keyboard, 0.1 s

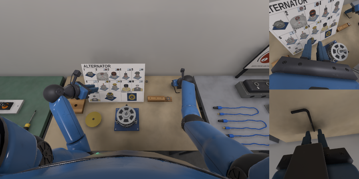R 327 818 574, -5 86 50, -100 -1 -9, 25. L -230 582 377, 42 71 57, 80 0 -59, 20. Base. Camera 848, 0 84 54, 100 0 0

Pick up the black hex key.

R> f5
